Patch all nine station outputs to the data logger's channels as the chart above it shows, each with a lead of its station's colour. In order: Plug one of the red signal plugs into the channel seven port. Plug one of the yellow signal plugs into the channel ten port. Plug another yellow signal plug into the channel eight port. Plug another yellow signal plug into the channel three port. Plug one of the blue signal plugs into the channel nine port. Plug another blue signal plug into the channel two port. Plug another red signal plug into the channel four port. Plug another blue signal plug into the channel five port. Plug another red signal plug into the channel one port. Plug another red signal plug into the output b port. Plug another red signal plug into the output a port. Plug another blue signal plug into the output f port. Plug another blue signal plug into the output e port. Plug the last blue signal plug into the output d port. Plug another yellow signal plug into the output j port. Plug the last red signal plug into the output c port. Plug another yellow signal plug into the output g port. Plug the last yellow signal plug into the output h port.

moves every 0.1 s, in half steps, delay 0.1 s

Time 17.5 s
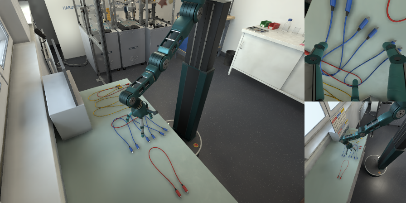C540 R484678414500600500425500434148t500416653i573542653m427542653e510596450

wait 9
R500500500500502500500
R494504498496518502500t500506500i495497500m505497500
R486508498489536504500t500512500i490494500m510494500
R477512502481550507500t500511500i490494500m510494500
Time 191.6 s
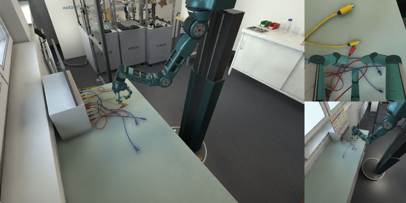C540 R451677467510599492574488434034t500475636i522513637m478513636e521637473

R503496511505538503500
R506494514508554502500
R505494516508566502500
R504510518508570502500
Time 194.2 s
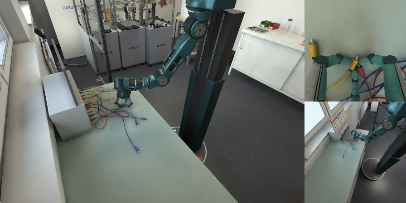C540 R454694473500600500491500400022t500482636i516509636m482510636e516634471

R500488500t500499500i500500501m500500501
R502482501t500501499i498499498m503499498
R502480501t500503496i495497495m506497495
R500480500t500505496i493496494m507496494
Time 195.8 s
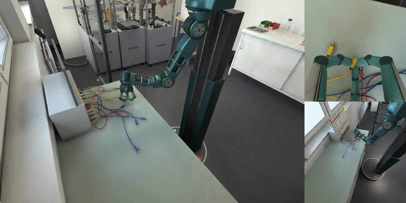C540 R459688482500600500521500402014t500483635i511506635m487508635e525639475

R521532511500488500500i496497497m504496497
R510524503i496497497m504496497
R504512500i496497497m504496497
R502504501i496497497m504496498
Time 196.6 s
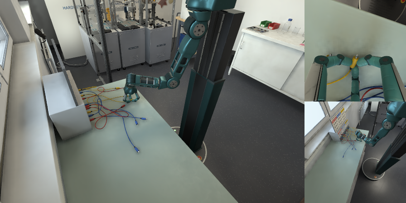C540 R463694484499600500528500404013t500483635i511506635m487508635e534643478

Rt500501499i499499499m501499499
Rt500499500i501500500m499500500
Rt500499500i501501500m499501500
Rt500498500i502501500m498501500
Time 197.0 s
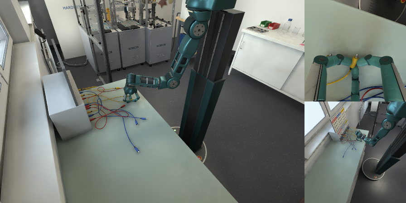C540 R464694484500600500528500404015t500482635i511507635m486508635e534643478

R501502498t500497500i503502500m497502500
Rt500495500i504503500m496502500
hold
Rt500499501i504503501m498501501
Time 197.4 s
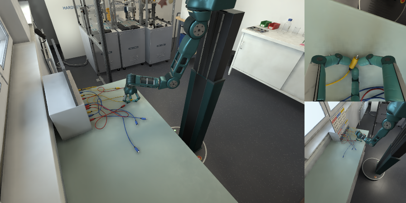C540 R464694484500600500528500404022t500478635i515509635m483510635e534643478

Rm499501501
Ri503502501
hold
hold
R500490500t500501500i499500500
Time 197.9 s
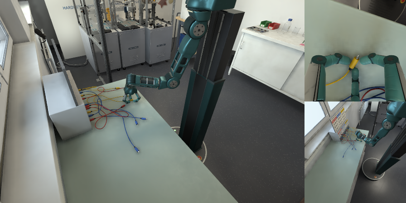C540 R464694484500600500528500404027t500478636i519511636m482511636e534643478

R500480500t500506497i493496496m506496496
R499468502t500502500i498499500m501499500
R498460499501498498500t500502499i497498499m503498499
R492458493504486488500t500506498i493496496m507496497
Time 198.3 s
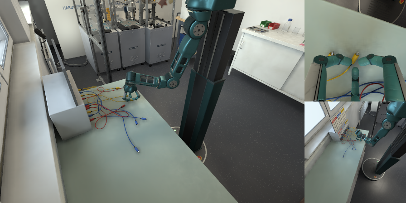C540 R464689484500600500528500404020t500482635i515509635m484509634e533642478

R485460485507470479500t500500501i499499500m501500500
R470460470510454469500t500504499i495497498m505497498
R457462454511442463500t500497502i504502503m496502503
R449480443512436461500i504502503
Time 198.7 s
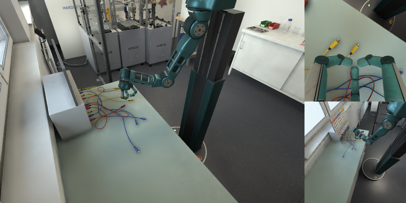C540 R459680480517598508553498415012t500484635i512507634m488507633e524639475

R448504440512434461500
R455524444511438463500
R460534451508442468500
R473534465504452475500
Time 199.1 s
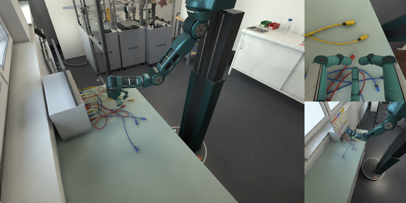C540 R449681468537588530584483448019t500482636i516509636m485509636e507627464

R485528478503464481500
R493518492502478488500
R498510499502486492500
hold
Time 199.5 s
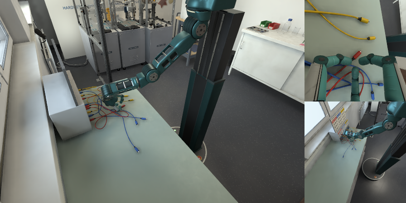C540 R446686464540581542591471469020t500482636i516509637m485509636e499618458

hold
hold
hold
R512514511t500498501i502501500m498501501
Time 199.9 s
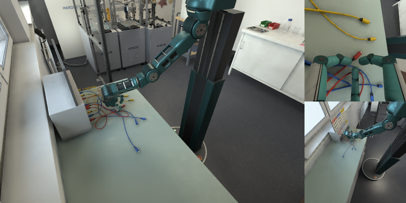C540 R446686464540581543591471471020t500482636i516509637m485509636e499618458

R523526524498498499500
R523528524t500498500
R517522516
R510514507
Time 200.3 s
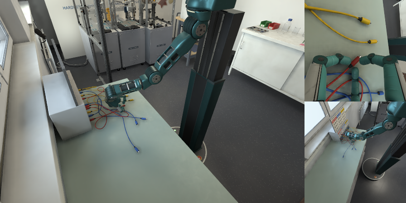C540 R450691468540581543591470472023t500480637i517510637m483510637e503623461

hold
R500508500
R497508496m498501501
R495510493
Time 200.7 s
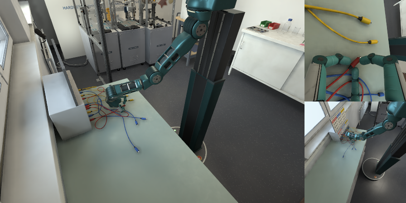C540 R451692468540581543591470472023t500480636i518510637m484509636e504624461

R493510492t500503501i497499500m501500501
R493512492t500504501i496497500m503498501
R495516493t500504501
Rt500504501i495497500m503498501
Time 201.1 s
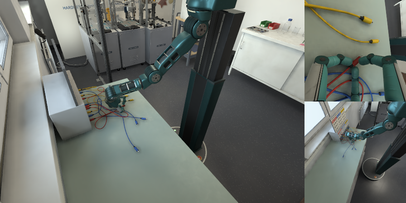C540 R450692467539581543591471472016t500484636i515509637m487508635e502622460

R501512498t500503501i495497500m503498502
R503508499t500504501
R502502501t500502499i497498498m501499500
R501498503t500504497i494497496m504498497
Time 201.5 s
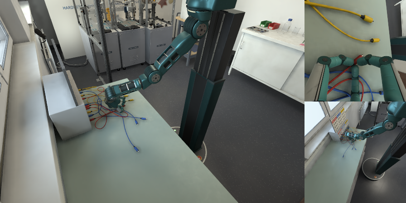C540 R449692467539582543591471472009t500487638i512507637m489506637e502622460

R499492502t500504497m505497497
R500486500t500504497i495497497m505497497
R499482497t500505497m506497496
R497480496i496498498m506496495
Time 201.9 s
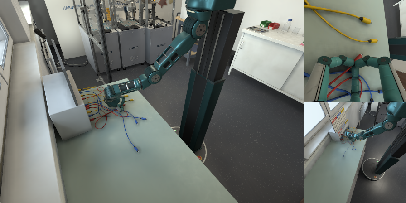C540 R449690467540581543591470472004t500488636i507504634m490506636e502622460

R497478496t500505497m507496496
R497486496t500506496i496498498m508496494
hold
Rt500507495i495497497m509495493
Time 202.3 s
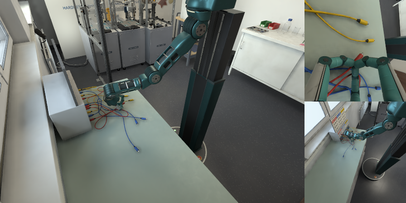C540 R449686466540581543591470472002t500489636i505503633m491505636e502622460

hold
R500496500500504500500t500508495i494496496m510494492
R499482502495520502500t500509494i493496495m511494491
R499466502486540504500
R497454501479558505500t500510493i492495494m512493490
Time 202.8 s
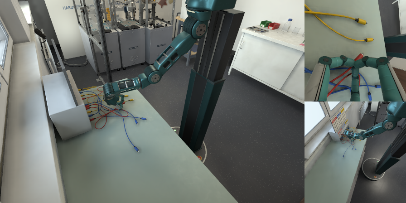C540 R449685466542582539589470466002t500489636i505503633m490505636e501621460

R496452498475572505500m513492490
R495456493470580504500t500511492i491495493m514492488
R492466485466582504500i490494493m515491488
R488476480464580503500t500512491i489494492m515491487
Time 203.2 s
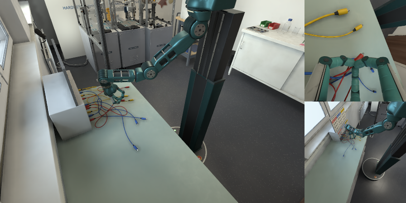C540 R448675464548588499564464432001t500490637i505503633m491505637e496618467

R486482476462580502500t500513491i489493491m516491486
R486488472463580501500t500513490i488493490m517490485
R485492469464580499500
R484494466463580496500
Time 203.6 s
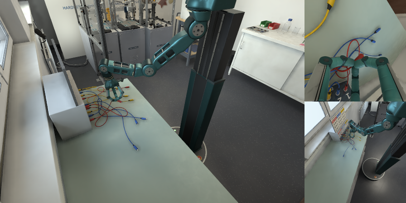C540 R445671457529581449517443419001t500490637i505503633m491505637e496620477

R482492465465582493500
R482486465467582489500
R482482465470582488500
R483476468472580485500
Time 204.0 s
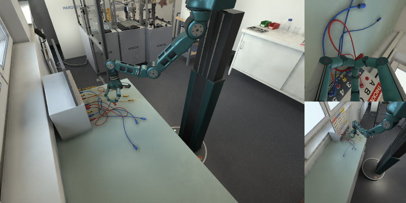C540 R440668449491564423469425441001t500490637i505503633m491505637e505628482

R485470469473576483500
R486468472475572480500
R483466473478570474500
R478468470479568468500
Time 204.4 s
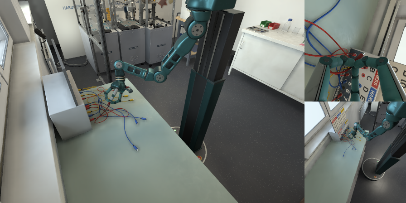C540 R435661442454552428437424485001t500490637i505503633m491505637e514634481

R471476466479566464500i489493491m516491486
R456490463483562459500t500514489i487493489m518490484
R447502460489558458500
R447514463495550459500
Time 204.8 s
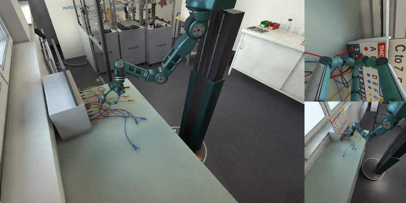C540 R428656435437559449423445531001t500490637i505503633m491505637e513633477

R455522469500538466500
R467518480502526476500
R481512490501516485500
R493506496501508494500t500513491i489494491m516491486
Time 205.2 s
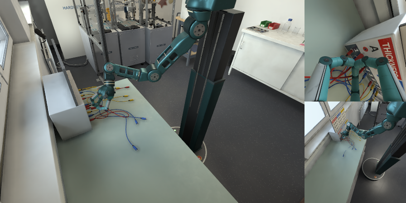C540 R418661429442574467424465555001t500490637i505503633m491505637e502625470

R498502499501502498500t500511493i491495494m513492489
hold
R500498500t500511492
hold
